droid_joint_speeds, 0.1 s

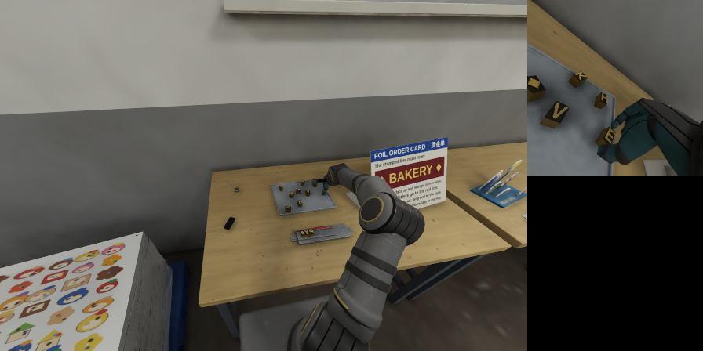R joints -127 -44 -144 81 -45 29 26, 581 -258 31, -1 0 -100, 90 -43 0, 20, tips 13 17 104, 13 62 105, 5 37 62. Torso joints 462. Base. Camera 24 143 625, 76 -14 -63, -18 -98 0

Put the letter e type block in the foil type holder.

[0.09, -0.07, 0.15, 0.01, -0.23, 0.04, 0.14, 0.76, 0.000, 0.000, 0.000, 0.000, 0.000, 0.000, 0.000, 0.000, 0.000, 0.003, 0.000, 0.000, 0.00]
